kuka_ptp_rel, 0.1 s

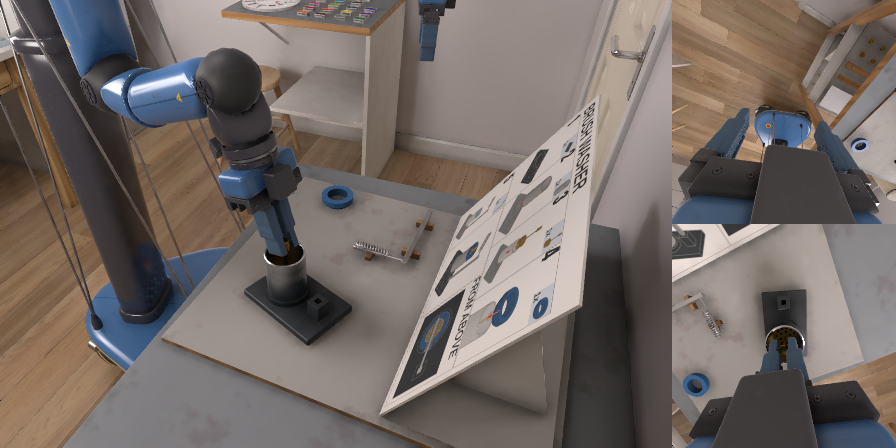R joints 36 4 109 2 -97 -5, 432 -461 114, 24 -14 -96, -50 -86 0, 13. L joints -13 39 72 0 -112 13, 632 87 201, 0 0 -100, 0 -100 0, 94. Torso joints 775. Base. Camera 567 -976 567, -9 78 -62, 99 11 0

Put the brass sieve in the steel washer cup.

R: PTP_REL {A1 -0.02, A2 0.05, A3 -0.14, A4 -0.02, A5 0.08, A6 0.00}
R: GRIP(31.6)
L: PTP_REL {A1 -0.01, A2 0.03, A3 -0.07, A4 -0.01, A5 0.03, A6 0.01}
